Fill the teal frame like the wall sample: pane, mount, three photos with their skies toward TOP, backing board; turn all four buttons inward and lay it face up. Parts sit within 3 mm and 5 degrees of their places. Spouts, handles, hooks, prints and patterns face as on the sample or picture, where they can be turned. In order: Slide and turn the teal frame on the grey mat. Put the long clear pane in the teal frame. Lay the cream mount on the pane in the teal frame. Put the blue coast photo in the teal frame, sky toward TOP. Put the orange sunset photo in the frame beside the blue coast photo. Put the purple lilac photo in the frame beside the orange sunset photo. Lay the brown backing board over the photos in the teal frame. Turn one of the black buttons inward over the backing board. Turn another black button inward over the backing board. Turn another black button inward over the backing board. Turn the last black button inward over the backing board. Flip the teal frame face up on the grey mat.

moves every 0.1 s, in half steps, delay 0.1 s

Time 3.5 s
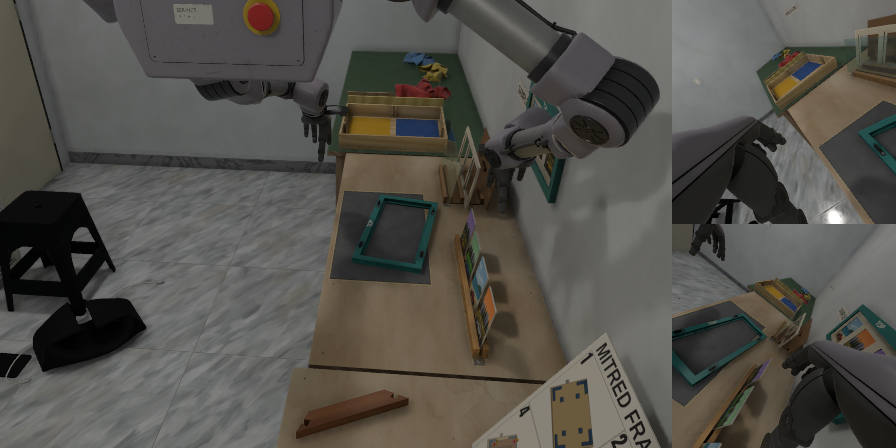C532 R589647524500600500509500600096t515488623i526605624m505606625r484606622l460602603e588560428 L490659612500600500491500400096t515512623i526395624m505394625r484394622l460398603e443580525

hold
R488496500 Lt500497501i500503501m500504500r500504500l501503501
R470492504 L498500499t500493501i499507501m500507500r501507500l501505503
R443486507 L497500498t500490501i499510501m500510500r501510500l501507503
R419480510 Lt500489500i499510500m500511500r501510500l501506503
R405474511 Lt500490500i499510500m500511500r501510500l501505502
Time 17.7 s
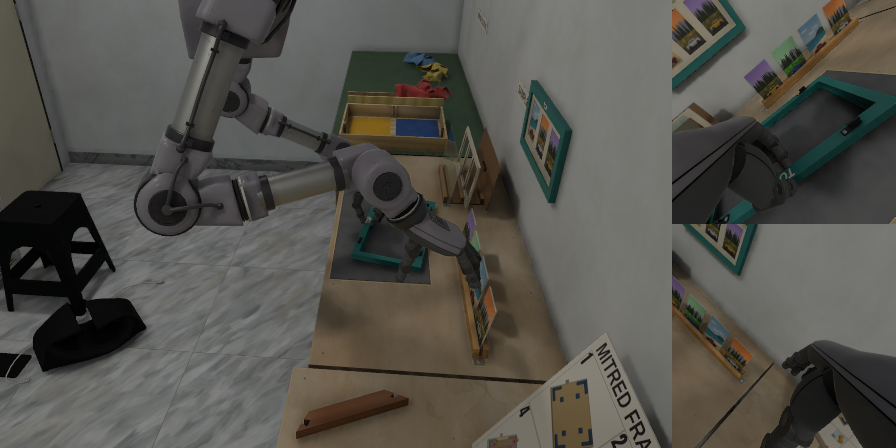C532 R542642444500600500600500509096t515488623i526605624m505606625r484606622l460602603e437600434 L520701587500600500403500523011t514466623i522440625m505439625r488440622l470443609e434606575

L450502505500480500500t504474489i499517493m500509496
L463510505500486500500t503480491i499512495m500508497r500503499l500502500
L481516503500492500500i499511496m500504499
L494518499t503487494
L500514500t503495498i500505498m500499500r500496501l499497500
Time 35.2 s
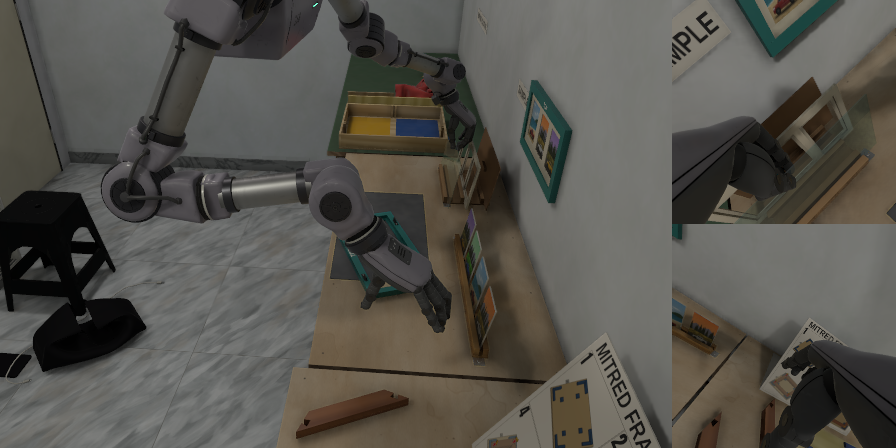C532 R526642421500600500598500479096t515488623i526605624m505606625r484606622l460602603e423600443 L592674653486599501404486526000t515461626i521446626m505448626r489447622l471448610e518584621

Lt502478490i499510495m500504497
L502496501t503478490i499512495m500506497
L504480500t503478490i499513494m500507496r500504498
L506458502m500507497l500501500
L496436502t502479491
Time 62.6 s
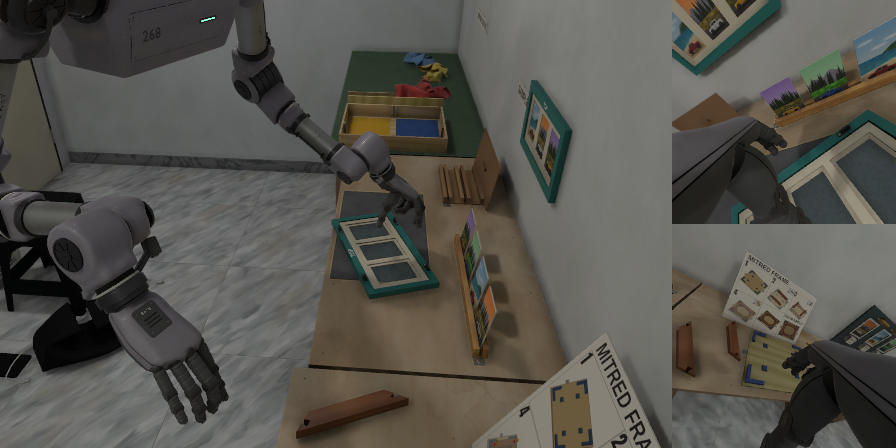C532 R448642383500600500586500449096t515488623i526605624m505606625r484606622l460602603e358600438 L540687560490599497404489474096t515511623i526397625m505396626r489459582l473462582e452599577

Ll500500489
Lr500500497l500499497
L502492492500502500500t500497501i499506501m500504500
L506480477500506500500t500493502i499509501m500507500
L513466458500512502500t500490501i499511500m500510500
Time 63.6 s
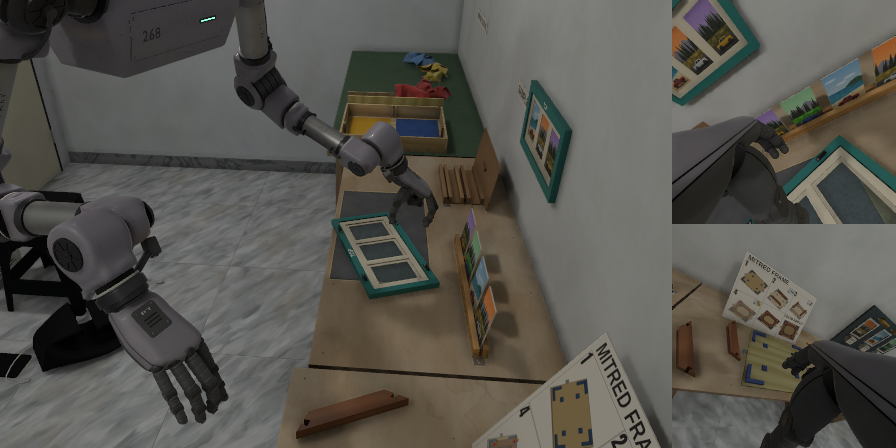C532 R448642383500600500586500449096t515488623i526605624m505606625r484606622l460602603e358600438 L547674541487599499401487490065t515494625i524416625m505413625r489460566l473462560e457603568

L560476416499518504500t500490500i499511500m500511500
L566484417500516502500t500491500i499511500m500511500
L571492421500516502500t500491500i499505500m500511500
L573498423500514502500t500490500i500505500m500505500
L574500426500512502500t500491500i500504500m500505500
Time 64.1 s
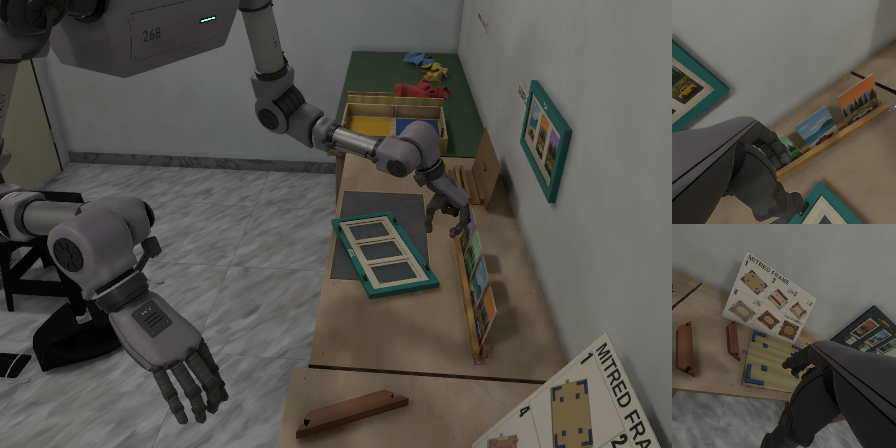C532 R448642383500600500586500449096t515488623i526605624m505606625r484606622l460602603e358600438 L565669519484599501401484506035t515480625i522430625m505430625r489460566l473462560e474609547

L569502431500512502500t500495500m500504500
L558502442498510500500t500498499m500502500
L541502459498508500500t500492498i500505499m500504499r500499499l500500499
L522502477500504500500t500499500i500501500m500501500r500499500l500500499
L511500488i500499500l500500501
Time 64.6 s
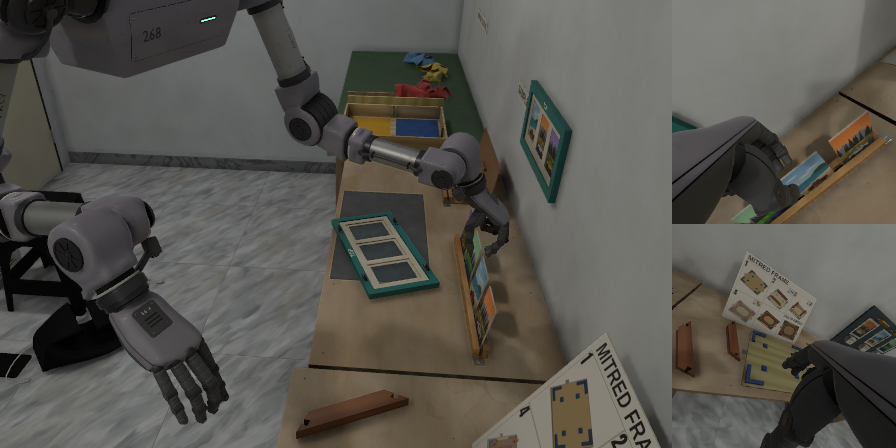C532 R448642383500600500586500449096t515488623i526605624m505606625r484606622l460602603e358600438 L579670504483599501403483515019t515470624i522436625m505435625r489460566l473462559e488606532

L505500495r500500501l500500501
Lt500501500i500499500
hold
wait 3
L500500502
hold
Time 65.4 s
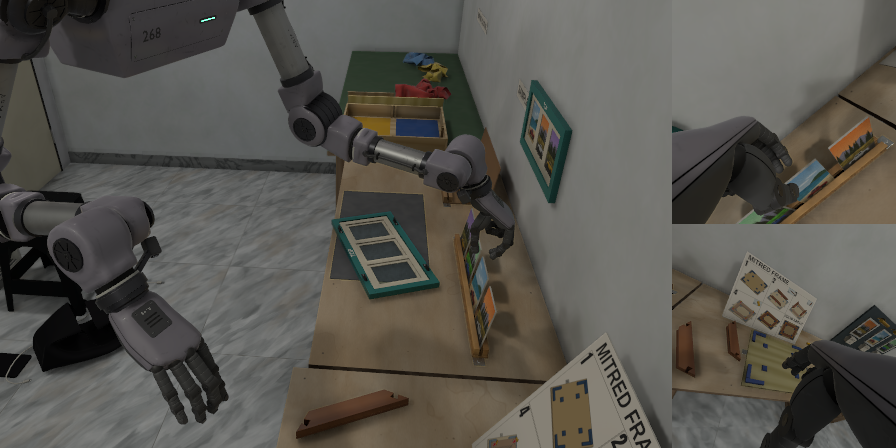C532 R448642383500600500586500449096t515488623i526605624m505606625r484606622l460602603e358600438 L580670503483599501403483515022t515472624i522434625m505435625r489460566l473462560e488606531

hold
hold
L506514501
L510530500
L510540500500500502500
L506542500t500498500i500502500m500502500
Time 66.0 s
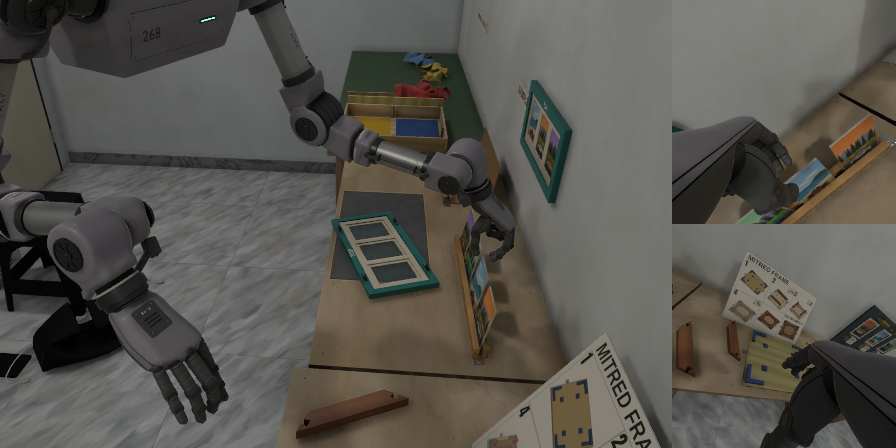C532 R448642383500600500586500449096t515488623i526605624m505606625r484606622l460602603e358600438 L582674503483599501403483515022t515472624i522434625m505435625r489460566l473462560e491605530

L502540500t500495500i500505500m500505500
L498532500t500495500m500505500
L498518500t500495500i500505500m500505500
Lt500496500i500505500m500505500
Lt500496500i500505500m500505500
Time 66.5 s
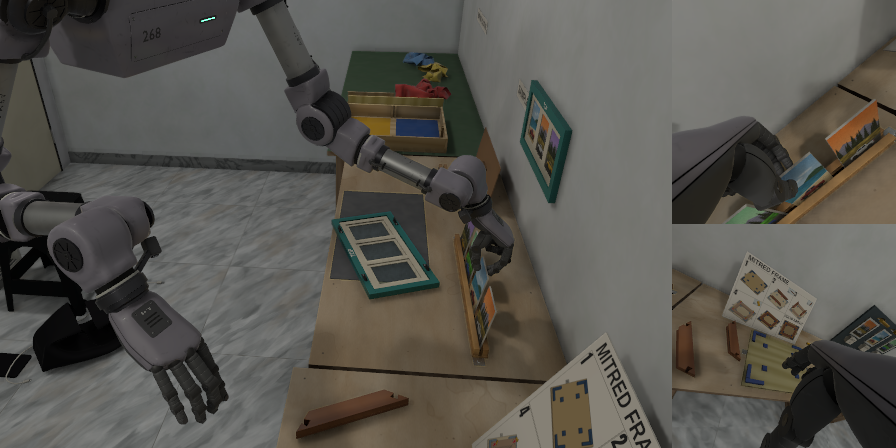C532 R448642383500600500586500449096t515488623i526605624m505606625r484606622l460602603e358600438 L582682504482598501403482515010t515466624i522440625m505441625r489460566l473462560e493604527

Lt500496500i499505500m500505500
Lt500495500i499506500m500505500
Lt500495500i500505500m500505500
Lt500497499i500502499m500501499
Lt501491497i500504498m500503498r500500498l500500498
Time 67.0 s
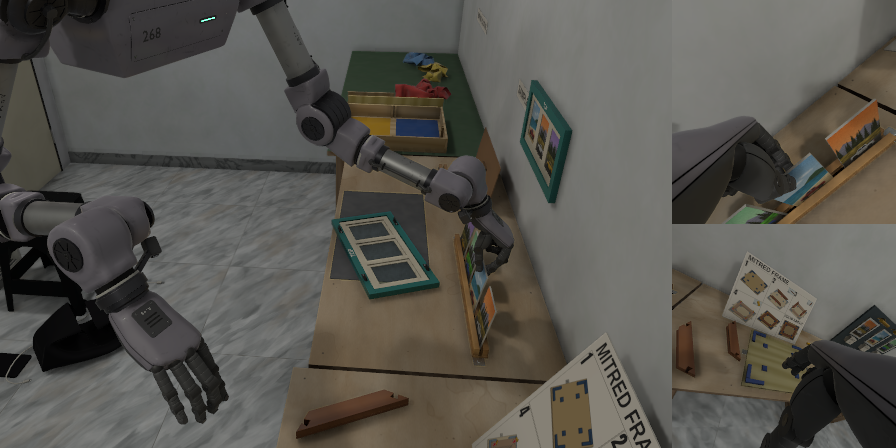C532 R448642383500600500586500449096t515488623i526605624m505606625r484606622l460602603e358600438 L582682503483598501403483515001t515462625i521446626m505447626r489460566l473462560e493604528

L500498500t502486494i500506497m500505496r500500497
L502480500t502486494i499507497m500506496l500500497
L504460501t501486495i499509497m500508497r500500497
L492444508m500507497r500500497l500500498
L473440516l500500498
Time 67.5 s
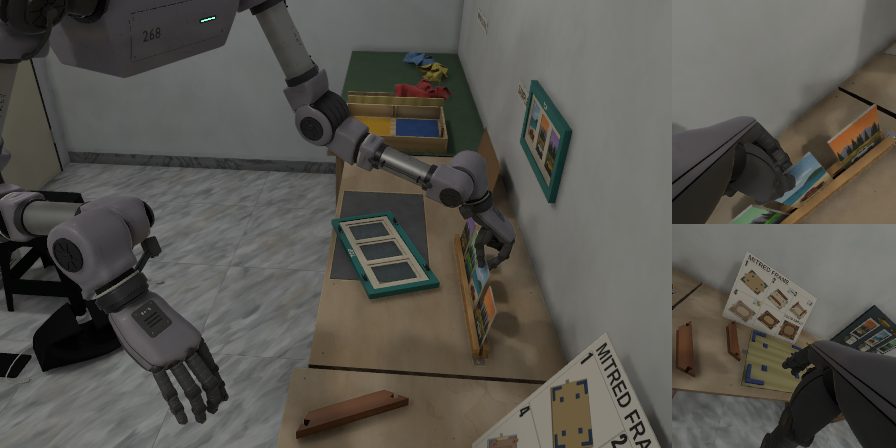C532 R448642383500600500586500449096t515488623i526605624m505606625r484606622l460602603e358600438 L582676504483598501403483515000t515461624i521446626m505448625r489460563l473462557e490605530

L446456536502498499500r500500497l500500498
L425480553501496496500
L422496571500494492500r500499497l500499498
L433500586501490488500
L443502595502488484500
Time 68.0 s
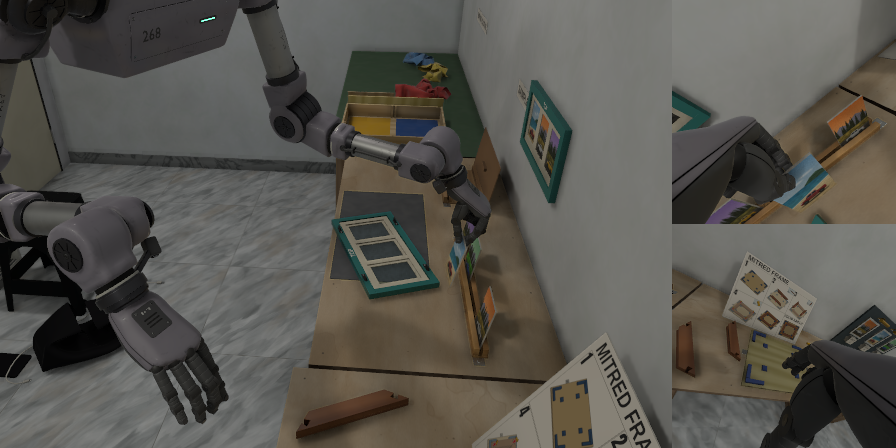C532 R448642383500600500586500449096t515488623i526605624m505606625r484606622l460602603e358600437 L567668517488599501401488512000t515461624i521447626m505448625r488459558l473462554e471608550

L448502594502486482500t502485495m500506497r500499498l500499498
L445502596502486482500
L446502594500486484500
L443502595500486484500
L442500593502488482500
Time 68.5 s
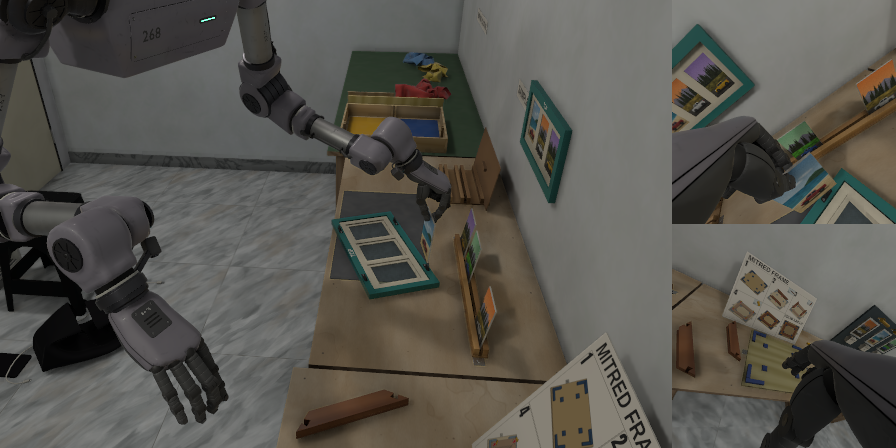C532 R448642383500600500586500449096t515488623i526605624m505606625r484606622l460602603e358600437 L553668542503600502400503499000t515461624i521447626m505448625r488458556l472461552e453599575

L443498589502488484500
L440498592502488484500
L440498592502488484500
L439498588501488486500
L442498583500490485500
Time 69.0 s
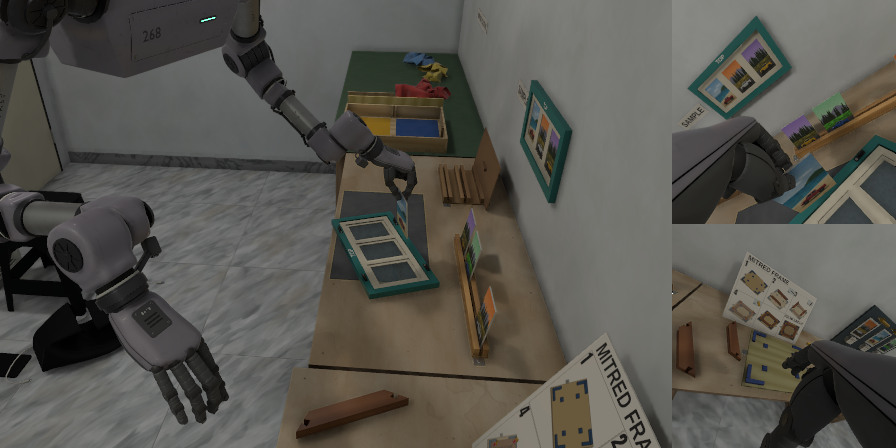C532 R448642383500600500586500449096t515488623i526605624m505606625r484606622l460602603e358600437 L538668566518598505402518489000t515461624i521447626m505448625r488458556l472461552e443582596

L445496579500490485500
L458498562500492490500
L471498542500494494500
L487500519499496496500
L496500509
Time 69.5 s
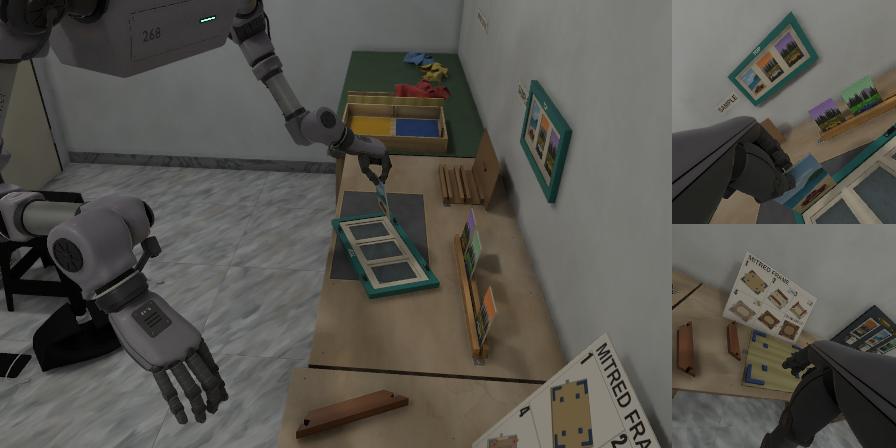C532 R448642383500600500586500449096t515488623i526605624m505606625r484606622l460602603e358600438 L526667582526596507405527482000t515461624i521447626m505448625r488458556l472461552e442570604

hold
hold
hold
L500500498 B500499500
B500497500
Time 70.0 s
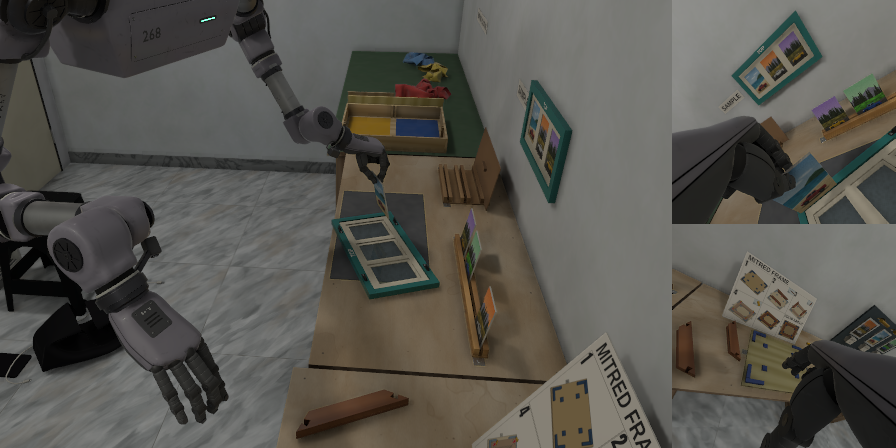C532 R448642383500600500586500449096t515488623i526605624m505606625r484606622l460602603e358600437 L526667583527596507406528481000t515461624i521447626m505448625r488458556l472461552e442570604

hold
hold
hold
hold
hold
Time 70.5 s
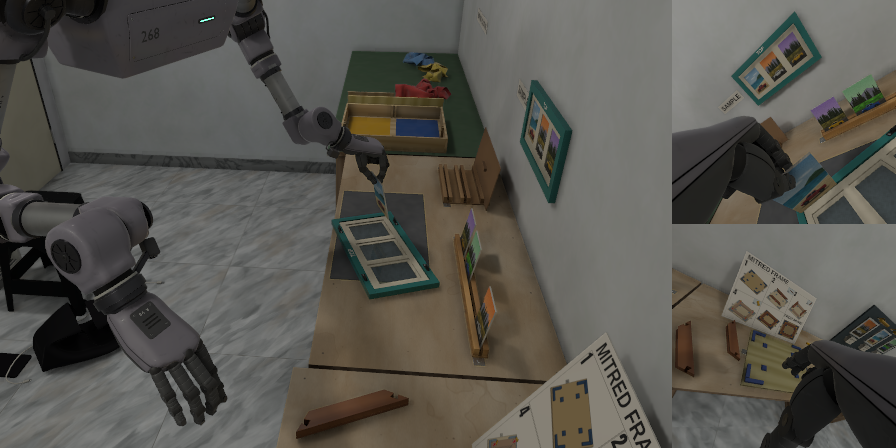C532 R448642383500600500586500449096t515488623i526605624m505606625r484606622l460602603e358600437 L526667582527596507406528481000t515461624i521447626m505448625r488458556l472461552e442570604

L501514502
L501528502
L501532502
L500528502
L500522502
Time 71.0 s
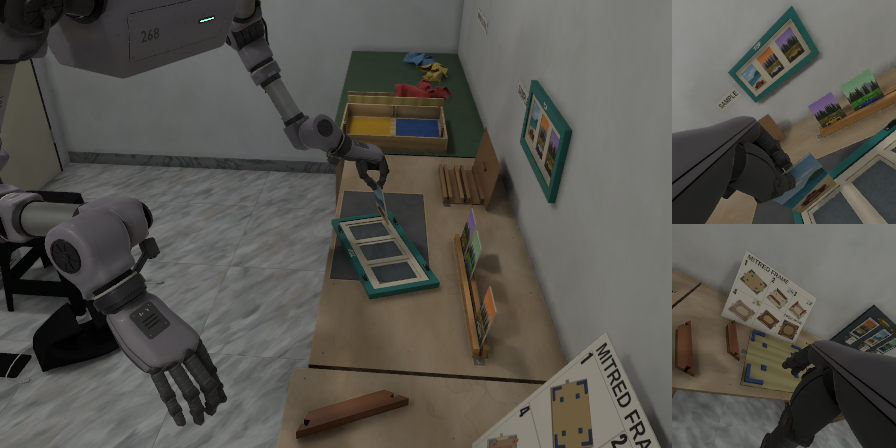C532 R448642383500600500586500449096t515488623i526605624m505606625r484606622l460602603e358600437 L526673582527596507406528481000t515461624i521447626m505448625r488458556l472461552e442575600

L500520500
L500512500
L500506500
hold
hold
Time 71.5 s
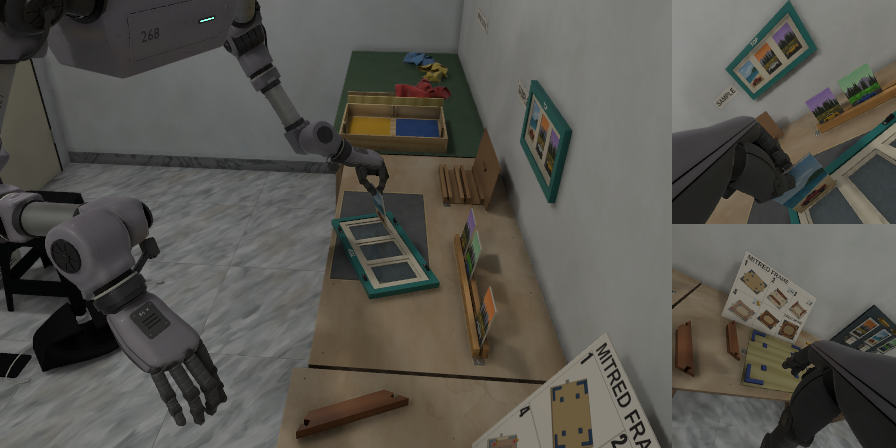C532 R448642383500600500586500449096t515488623i526605624m505606625r484606622l460602603e358600437 L526676582527596507406528481000t515461624i521447626m505448625r488458556l472461552e442577598

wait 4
L500500498
hold
Li499509496m500505498r500499500l500499499
hold
hold
L509506498506504501500
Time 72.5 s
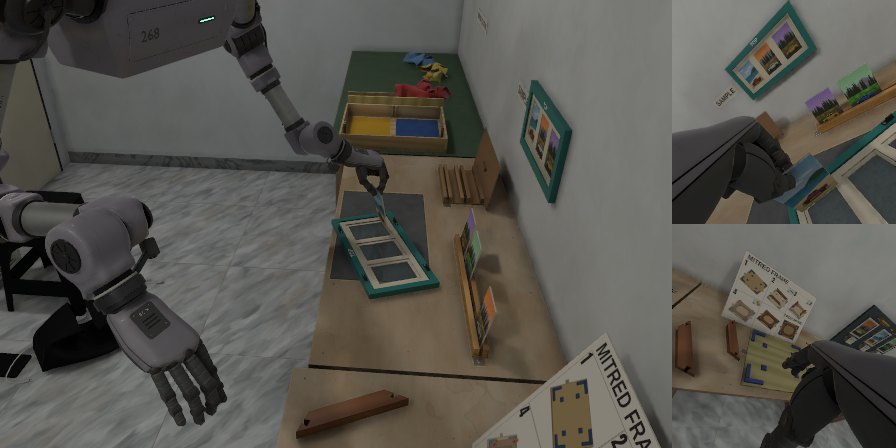C532 R448642383500600500586500449096t515488623i526605624m505606625r484606622l460602603e358600437 L526676582527596507406528481000t515461624i521447625m505447626r488457556l472460551e442577598

L517514496512506503500
L517520496510504502500
L509520498
L505512495
L506504491
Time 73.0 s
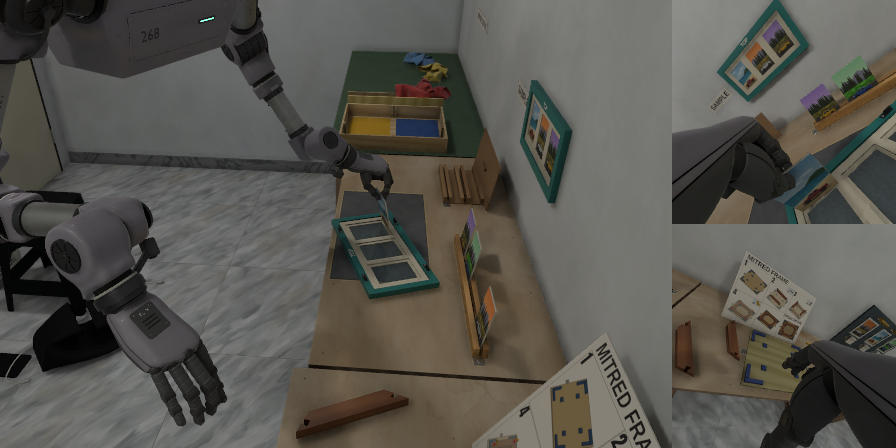C532 R448642383500600500586500449096t515488623i526605624m505606625r484606622l460602603e358600437 L529680582526596512405527486000t515461624i521447625m505447626r488457556l472460551e443582594

L502504500490500498500
L499506514483500496500
L501506521
L505504514
L503502503498500500500
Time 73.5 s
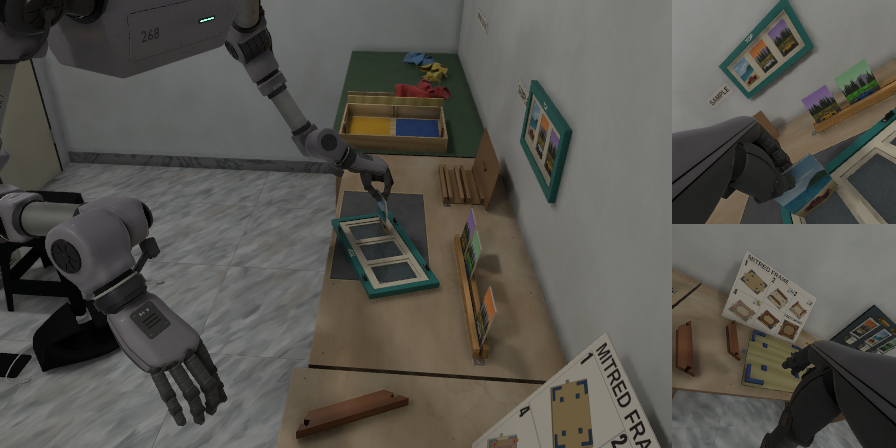C532 R448642383500600500586500449096t515488623i526605624m505606625r484606622l460602603e358600437 L530681583528596505405528483000t515461624i521447625m505447626r488457556l472460551e446580597

L500504500t502489496i499506497m500505497
L497504497501500496500t501496499i500502499m500502499
L491502494502500492500t500501500i500501500m500499500
L489502495502500490500i500499500
L488504497502500490500t500501500
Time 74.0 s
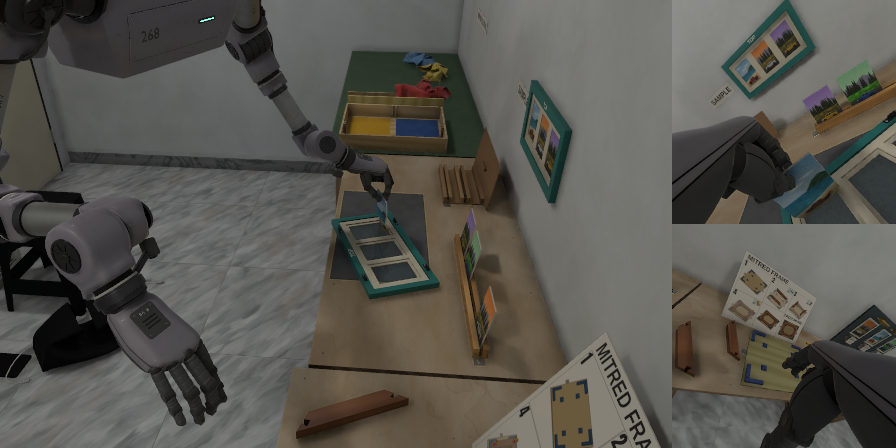C532 R448642383500600500586500449096t515488623i526605624m505606625r484606622l460602603e358600437 L529681583531595505407532484001t515462624i521445626m505445626r488457556l472460551e445581596

L491502496t500501500m500499500
L493502496500500498500t500503500i500497500m500497500
L495504497t500507500i501494500m500492500r500501503l500501502
L495504497t500510500i501491500m500490499r500501505l500501504
L490506498500498500500t500511500i501490500m500489499r500501505l500501504
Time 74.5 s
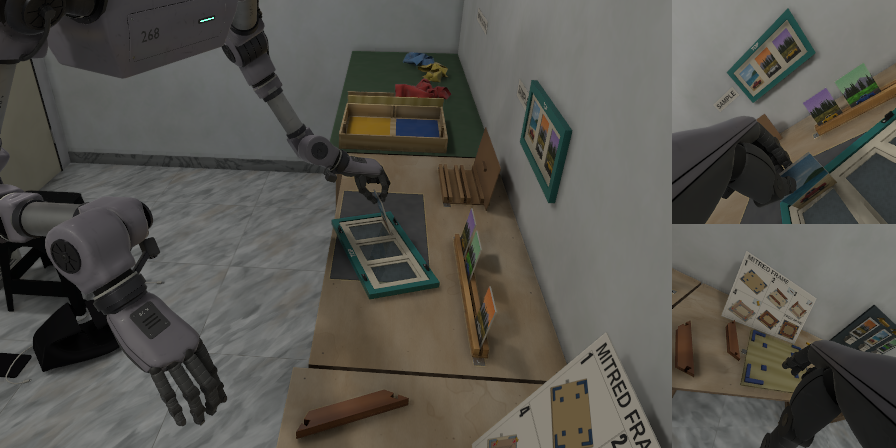C532 R448642383500600500586500449096t515488623i526605624m505606625r484606622l460602603e358600437 L527682582535594506408535484012t515467624i522441625m505440626r488458558l472460552e443582594

L488510497500496502500t500511500i501489500m500490500r500501505l500501505
L487516495499494504500t500511500i501489500m500490500r500501504l500501504
L487518495499494506500t500511500i501489500m500490500r500502504l500501504
L484522496498494508500t500510500i501490500m500490500
L483528496498492508500t500506500
